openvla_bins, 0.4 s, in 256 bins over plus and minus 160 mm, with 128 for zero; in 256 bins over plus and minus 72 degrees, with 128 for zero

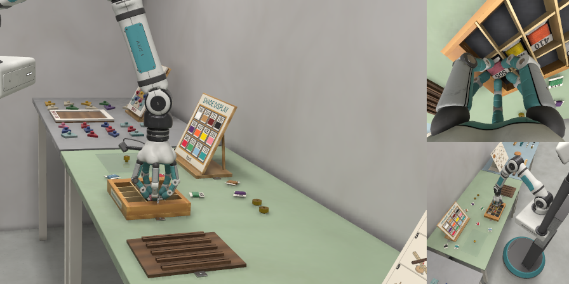R -156 139 1588, -6 98 21, 93 -2 36, 35, tips 0 -25 145, 23 -8 146, 15 21 145, -15 21 145, -23 -8 146. Base. Camera 1394, 6 -98 -21

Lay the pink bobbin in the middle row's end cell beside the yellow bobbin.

128 128 128 128 128 128 75 128 124 129 136 125 129 131 132 129 125 132 129 120 125 129 128 128 128
